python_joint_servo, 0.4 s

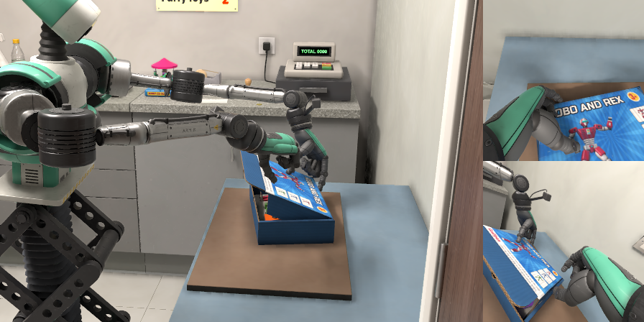R joints 102 58 -100 101 88 -28 17, 588 -130 195, 19 31 -93, 82 48 32, 20, tips 15 23 125, 15 72 125, 6 43 70, -10 41 63, -22 40 57. L joints 83 22 -75 46 88 -69 50, 657 99 97, -33 -57 -75, -84 -19 51, 60, tips 15 5 124, 15 -97 125, 6 -43 74, -10 -40 66, -21 -39 60. Torso joints 275. Camera 561 -1397 654, -5 95 -32, 100 5 0
right.servo_j([1.776, 1.012, -1.750, 1.766, 1.531, -0.491, 0.296])
right.gripper.move(0.020)
right.move_thumb(0.015, 0.023, 0.125)
right.move_index(0.015, 0.072, 0.125)
right.move_middle(0.006, 0.043, 0.070)
right.move_ring(-0.010, 0.041, 0.063)
right.move_little(-0.022, 0.040, 0.057)
left.servo_j([1.449, 0.381, -1.312, 0.804, 1.543, -1.196, 0.865])
left.gripper.move(0.060)
left.move_thumb(0.015, 0.005, 0.124)
left.move_index(0.015, -0.097, 0.125)
left.move_middle(0.006, -0.043, 0.074)
left.move_ring(-0.010, -0.040, 0.066)
left.move_little(-0.021, -0.039, 0.060)
torso.move(0.275)

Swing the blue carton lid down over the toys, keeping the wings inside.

right.servo_j([1.937, 0.889, -1.763, 1.979, 1.166, -0.902, 0.900])
right.gripper.move(0.022)
right.move_thumb(0.015, 0.021, 0.125)
right.move_index(0.015, 0.073, 0.126)
right.move_middle(0.006, 0.043, 0.073)
right.move_ring(-0.010, 0.041, 0.064)
right.move_little(-0.022, 0.040, 0.058)
left.servo_j([1.443, 0.388, -1.315, 0.818, 1.537, -1.185, 0.870])
left.gripper.move(0.045)
left.move_thumb(0.014, 0.001, 0.125)
left.move_index(0.015, -0.096, 0.125)
left.move_little(-0.021, -0.039, 0.059)
